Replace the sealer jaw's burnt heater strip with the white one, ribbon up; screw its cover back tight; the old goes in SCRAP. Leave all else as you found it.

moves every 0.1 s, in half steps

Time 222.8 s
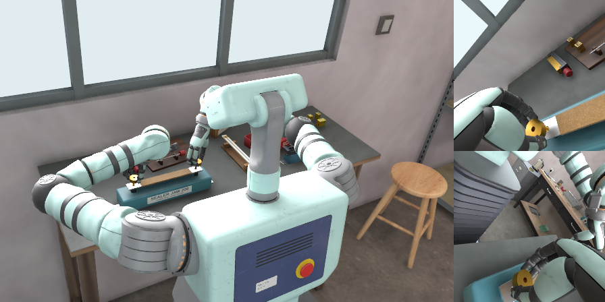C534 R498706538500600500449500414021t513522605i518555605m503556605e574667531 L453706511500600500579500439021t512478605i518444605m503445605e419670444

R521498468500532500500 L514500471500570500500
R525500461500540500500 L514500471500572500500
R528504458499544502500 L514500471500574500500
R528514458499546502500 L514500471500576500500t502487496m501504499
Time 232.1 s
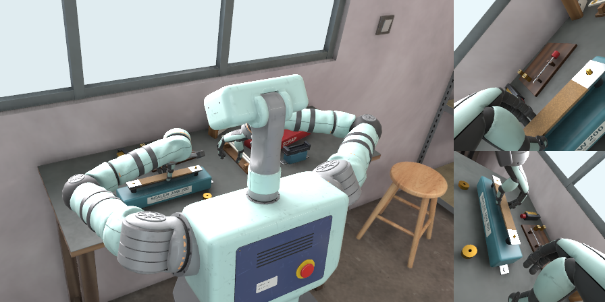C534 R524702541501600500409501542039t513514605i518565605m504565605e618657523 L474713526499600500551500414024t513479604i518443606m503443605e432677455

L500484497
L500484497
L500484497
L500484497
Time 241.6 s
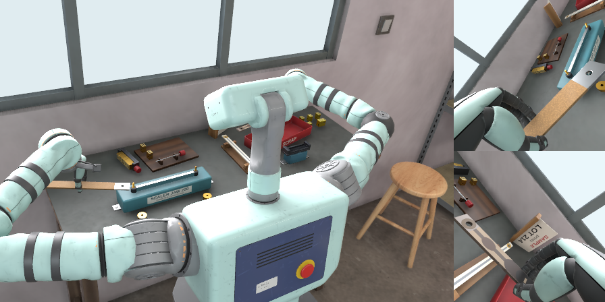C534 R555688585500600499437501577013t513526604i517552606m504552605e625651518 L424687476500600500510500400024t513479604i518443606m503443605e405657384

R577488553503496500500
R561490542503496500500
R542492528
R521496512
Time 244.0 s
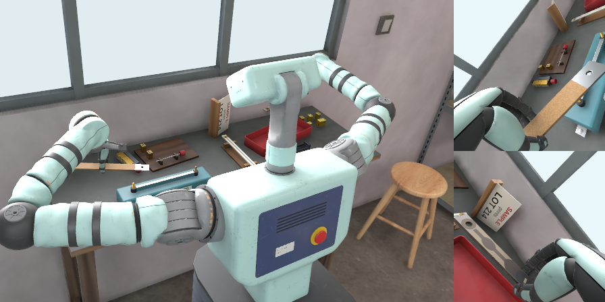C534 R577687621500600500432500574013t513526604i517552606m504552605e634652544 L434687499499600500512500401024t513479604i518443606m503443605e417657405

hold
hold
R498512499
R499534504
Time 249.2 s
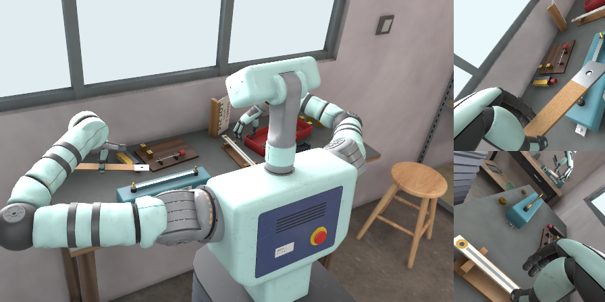C534 R538709584500600500411500454029t512519604i517561605m503561606e616671552 L434687498500600500512500401024t513479604i518443606m503443605e417657405

R482498480500482500500
hold
hold
hold
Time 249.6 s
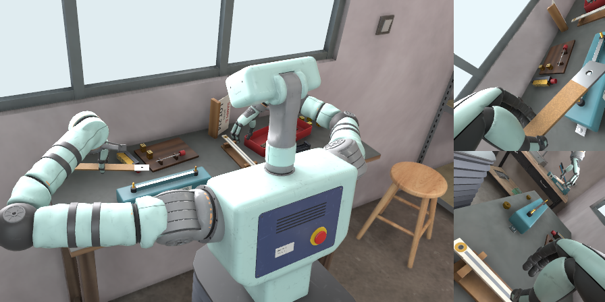C534 R537709583500600501414500450029t512519604i517561605m503561606e613672553 L434687498500600500512500401024t513479604i518443606m503443605e417657404

hold
hold
R503498500
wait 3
R500514500
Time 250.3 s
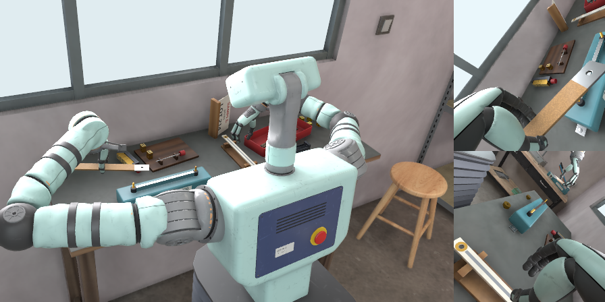C534 R537709583500600501414500450029t512519604i517561605m503561606e613672553 L434687498500600500512500401024t513479604i518443606m503443605e417657404

R499530502
R498536503
R495538504
R498536503
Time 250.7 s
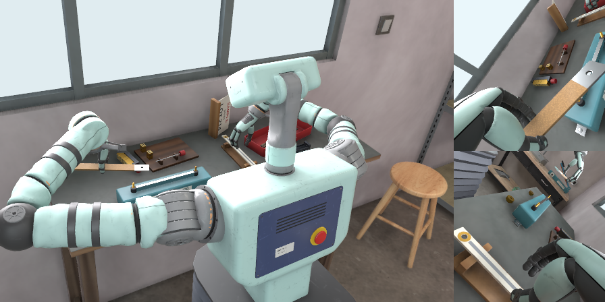C534 R536717584500600500414500450029t512519604i517561605m503561606e611676552 L434687498500600500512500401024t513479604i518443606m503443605e417657405

R499532502
R500524500
R500516500
R501506498
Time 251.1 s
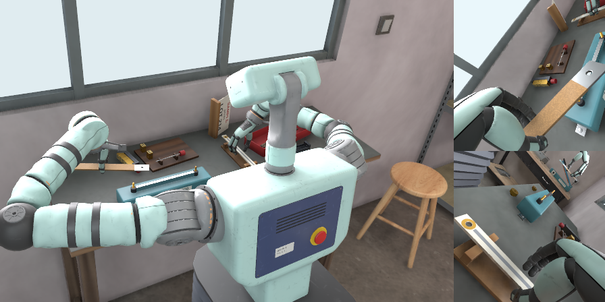C534 R536724584500600500414500450029t512519604i517561605m503561606e610679552 L434687498500600500512500401024t513479604i518443606m503443605e417657404

hold
hold
Rt500503500i500497500m500497500
R501498498t500505500i500495500m500494500
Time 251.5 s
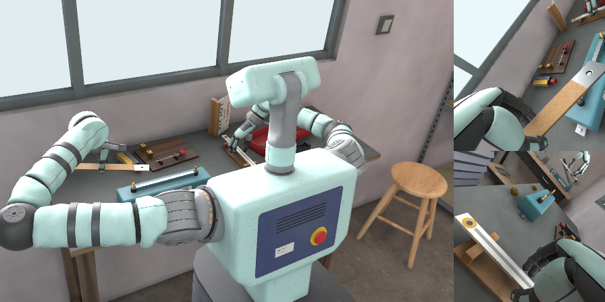C534 R536724584500600501414500450026t512520604i517559605m504559606e610679552 L434687498500600500512500401024t513479604i518443606m503443605e417657404

Rt500505500
Rt500505500i500495500m500494500
Rt500504500i500495500m500494500
Rt500504500i500495500m500494500
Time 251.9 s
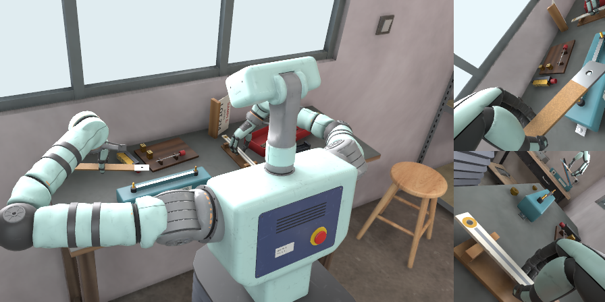C534 R535724584500600501414500450016t512524605i517553605m503553606e610680552 L434687498500600500512500401024t513479604i518443606m503443605e417657404

Rt500499500i500495500m500499499
Rt500503499i500499499m500498498
Rt501509498i500497499m500497499
Rt501514496i500495498m500496499
Rt501514496i500493498m500495499
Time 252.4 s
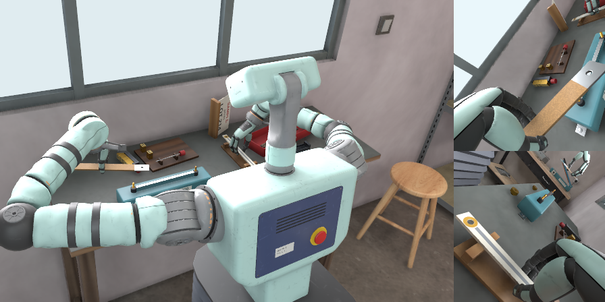C534 R535724584500600501414500450014t513525604i517552605m503552606e610680552 L434687498500600500512500401024t513479604i518443606m503443605e417657404

Ri500492497m500494497
hold
Rm500494498
hold
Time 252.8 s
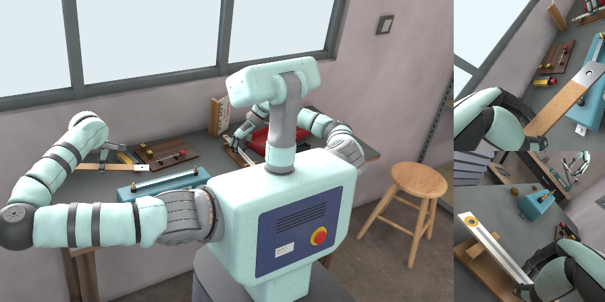C534 R535724584500600501414500450013t513526604i518552605m503551606e610680552 L434687498500600500512500401024t513479604i518443606m503443605e417657404

Rt502512496
Ri500494498
hold
Rt501513496m501495498
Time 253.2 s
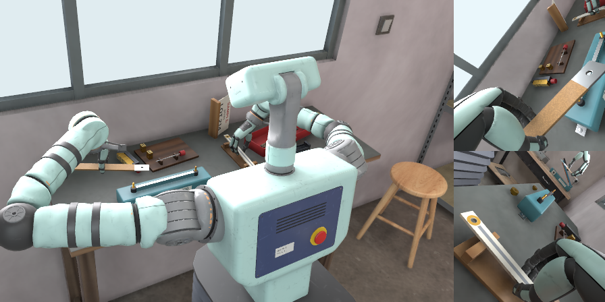C534 R535724584500600501414500450013t514526604i518552605m503551606e610680552 L434687498500600500512500401024t513479604i518443606m503443605e417657404

Rt500512496
Rt499512496
hold
hold
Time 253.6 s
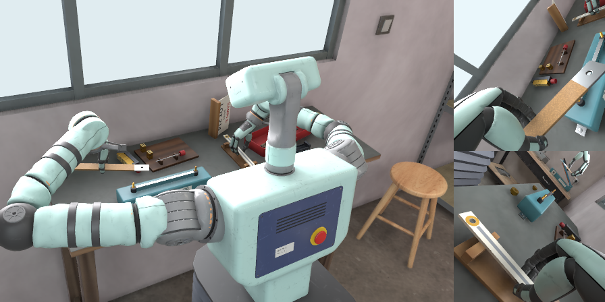C534 R535724584500600501414500450013t513526604i518552605m504551606e610680552 L434687498500600500512500401024t513479604i518443606m503443605e417657404

hold
hold
R501482498
R501470498
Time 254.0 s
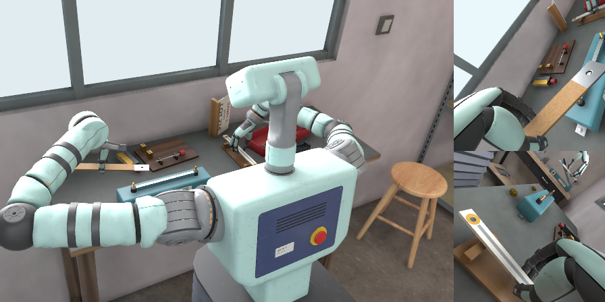C534 R536722584500600501414500450013t513526604i518552605m504551606e610679552 L434687498500600500512500401024t513479604i518443606m503443605e417657404

R501464498
R501462498
R502474497
hold
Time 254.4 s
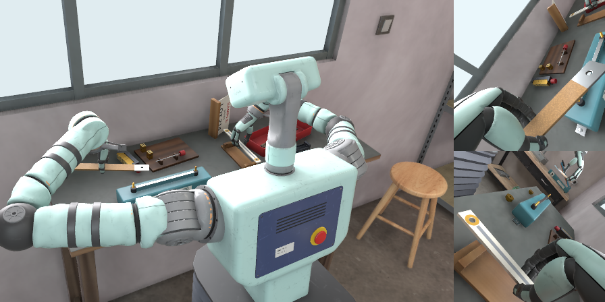C534 R536716584500600501414500450013t513526604i518552605m504551606e611676553 L434687498500600500512500401024t513479604i518443606m503443605e417657404

hold
hold
R501474498
R500448497
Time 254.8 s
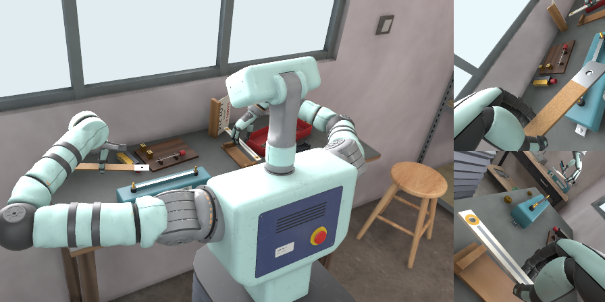C534 R535713584500600501414500450013t513526604i518552605m504551606e611675553 L434687498500600500512500401024t513479604i518443606m503443605e417657404

R491426491500508500500
R480416483500518500500e505454506
R456430466500538500500
R435454450502558501500
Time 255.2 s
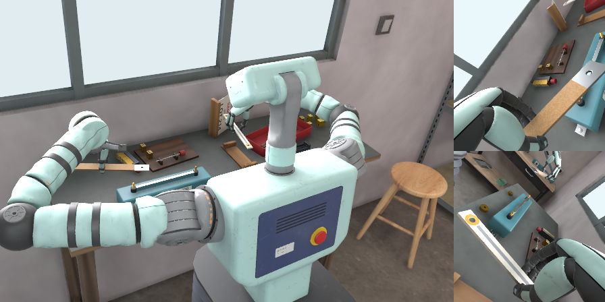C534 R528698579501600501405501470013t513526604i518552605m504552606e612666554 L434687498500600500512500401024t513479604i518443606m503443605e417657404

R423468442502568501500
R420476440502572501500
R418478439502572501500
R417478438502572501500
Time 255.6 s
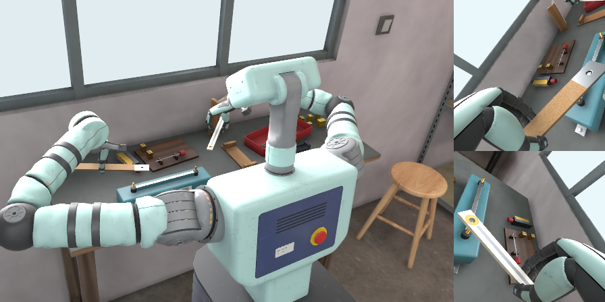C534 R512694568502600502401502517013t513526604i518552605m504552606e607659556 L434687498500600500512500401024t513479604i518443606m503443605e417657405

R417478438504572501500
R417478438504572501500
R420478440502570501500
R428478446502566501500
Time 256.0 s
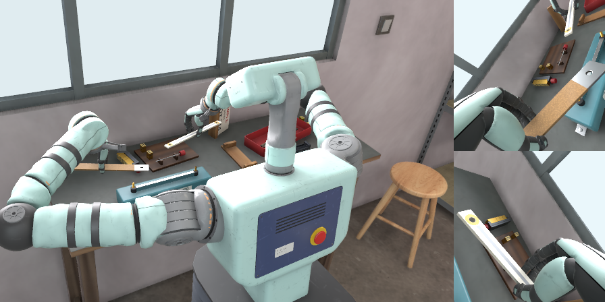C534 R492689554504600502429501570013t513526604i518552605m504552606e583649557 L434687498500600500512500401024t513479604i518443606m503443605e417657405

R444482458503552500500
R462486470502536501500
R483490483500520503500
hold
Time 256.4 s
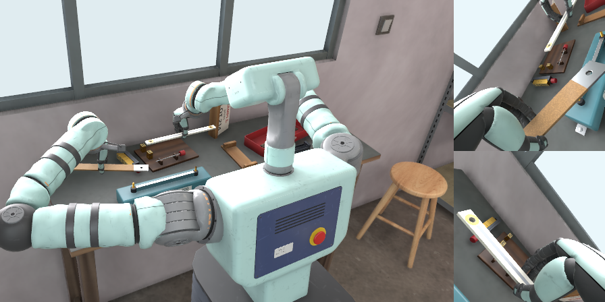C534 R484687548504600503447500585013t513526604i518552605m504552606e567641552 L433687498500600500512500401024t513479604i518443606m503443605e417657405

hold
R504498501
hold
hold
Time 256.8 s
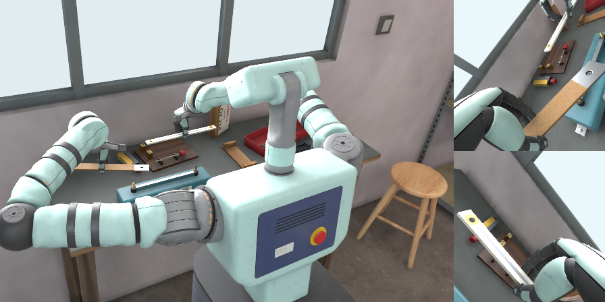C534 R484687548504600503447500585013t513526604i518552605m504552606e567641552 L434687498500600500512500401024t513479604i518443606m503443605e417657405

B498503500
B491514500
B482527499
B476536499
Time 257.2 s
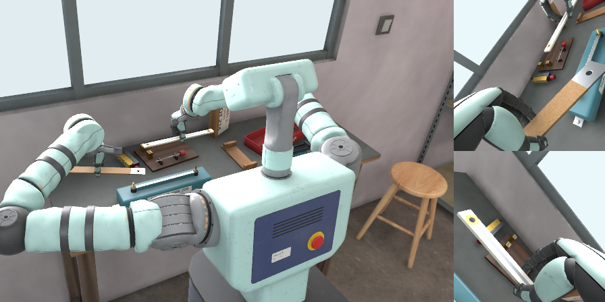C534 R481688542504600502447500585013t513526604i518552605m504552606e564641545 L431687491499600500512500401024t513479604i518443606m503443605e414657398

B475538499
B478534500
B485523500
hold
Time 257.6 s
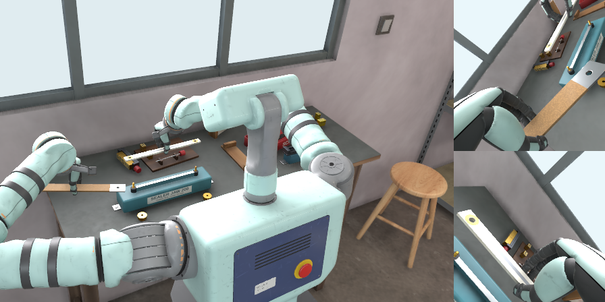C534 R472687524505600504447499585013t513526604i518552605m504552606e556642530 L421687474500600501512501401024t513479604i518443606m503443605e406657383

hold
hold
hold
hold
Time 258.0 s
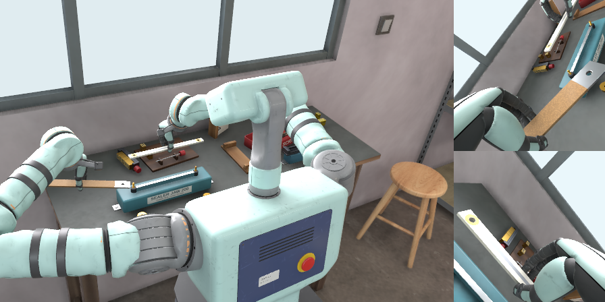C534 R475688528504600502447500585013t513526604i518552605m504552606e556642530 L424687478499600500512500401024t513479604i518443606m503443605e406657384

hold
hold
hold
hold
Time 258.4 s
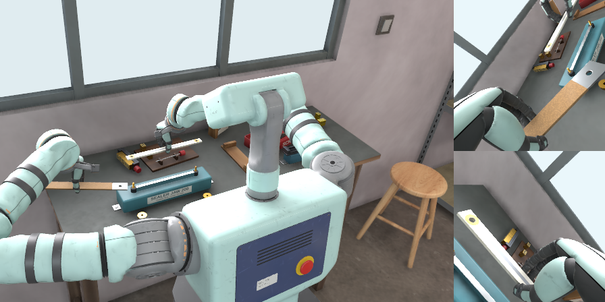C534 R474687526504600503447500585013t513526604i518552605m504552606e556642530 L423687476500600500512500401024t513479604i518443606m503443605e406657383

R504496501500500500500
R502500497
R502518497
R504538498
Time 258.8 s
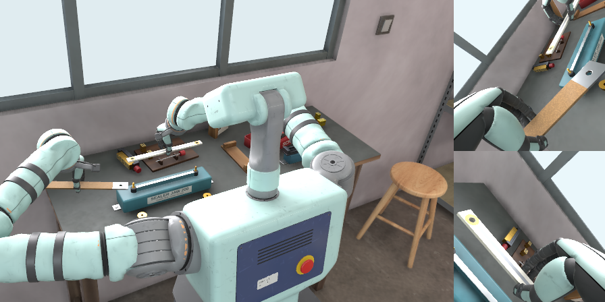C534 R474691527504600503447500585013t513526604i518552605m504552606e556643530 L423687476500600500512500401024t513479604i518443606m503443605e406657383

R506558499
R506566502
R504556501
R504538498
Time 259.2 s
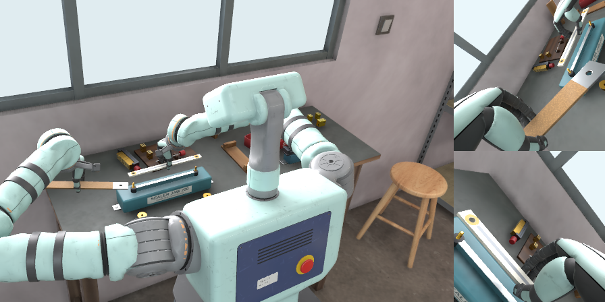C534 R474704527505600503447500585013t513526604i518552605m504552606e556651531 L423687477500600500512500401024t513479604i518443606m503443605e406657383

R502516497
R504502498
hold
hold
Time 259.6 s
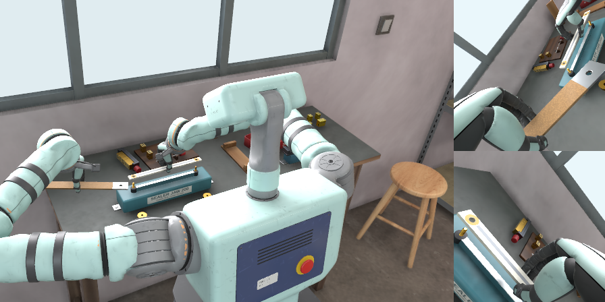C534 R474706527504600503447500585013t513526604i518552605m504552606e556653531 L423687476500600500512500401024t513479604i518443606m503443605e406657383

R503506500
R501516498499502502500
R501518498
R503514500
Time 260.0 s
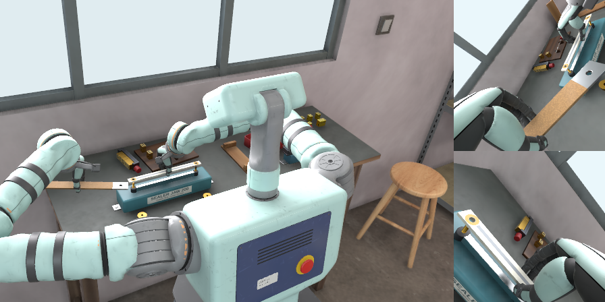C534 R474709527504600502448500585013t513526604i518552605m504552606e555655531 L423687476500600500512500401024t513479604i518443606m503443605e406657383

R504506498
hold
hold
hold
R502500501
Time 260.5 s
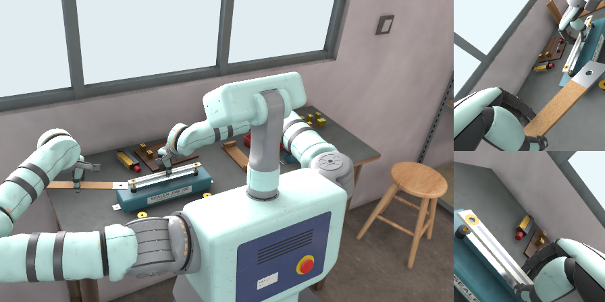C534 R474710527504600502448500585013t513526604i518552605m504552606e555655531 L423687476500600500512500401024t513479604i518443606m503443605e406657383

R502504501
R503508500
R504510498
R504510498
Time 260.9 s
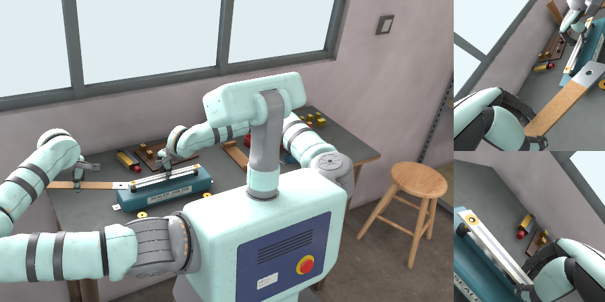C534 R474712527504600502448500585013t513526604i518552605m504552606e555657531 L423687476500600500512500401024t513479604i518443606m503443605e406657383

R503510500
R503510500
R501510498
hold
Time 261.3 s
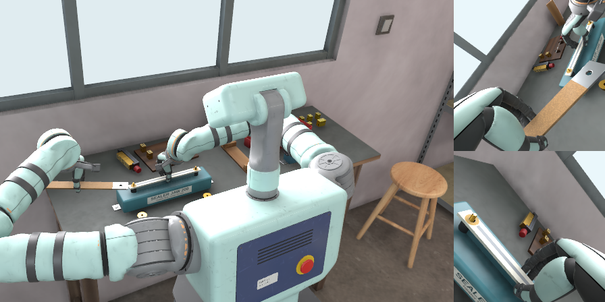C534 R474715527504600502448500585013t513526604i518552605m504552606e555659531 L423687476500600500512500401024t513479604i518443606m503443605e406657383

R504498498
R504498498
hold
Rt501493500i500503500m500503500
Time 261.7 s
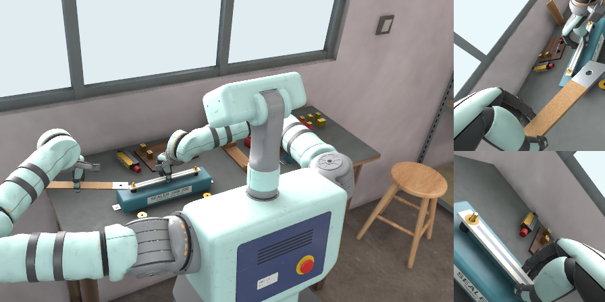C534 R474716527504600502448500585013t513526604i518552605m504552606e555659531 L423687476500600500512500401024t513479604i518443606m503443605e406657383

hold
Rt502492500i499503499m501503499
Rt501495500i499503499m500503499
Rt499499500i500505500m500504499
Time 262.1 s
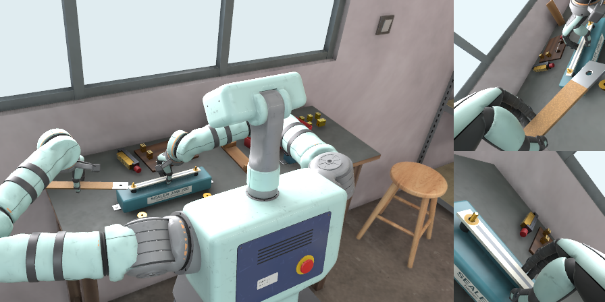C534 R474716527504600502448500585024t514518604i517555604m504555605e555659531 L423687476500600500512500401024t513479604i518443606m503443605e406657383

Ri500505501m499504500
Ri500503501m500504501
hold
Rm500501500
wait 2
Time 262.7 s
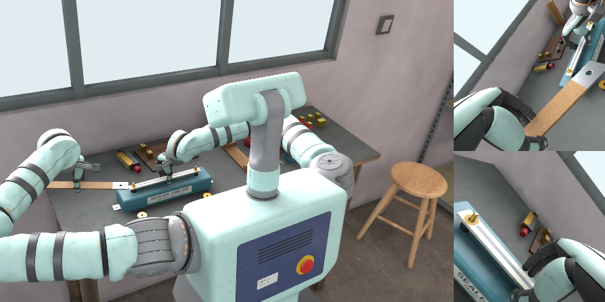C534 R474716527504600502448500585029t513518604i517560605m504560605e555659531 L423687476500600500512500401024t513479604i518443606m503443605e406657383

R503482500t500497500i500504500m500504500 L517500514500496500500
R506464499 L531506532500490500500
R521456505499494502500 L547508551500486500500
R541456512499488502500 L558512564500484500500
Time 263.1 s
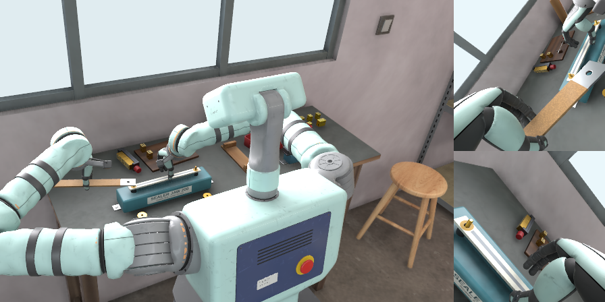C534 R476710527503600502446500584035t513516604i517563605m504563605e558656532 L429689483500600500518500402024t513479604i518443606m503443605e404661394

R562468517499480502500 L566514570500482500500
R576482520499476502500 L569512572503480500500
R581490521499474502500 L569512572503478500500
R581490521499472502500 L567514571501480498500e531522611
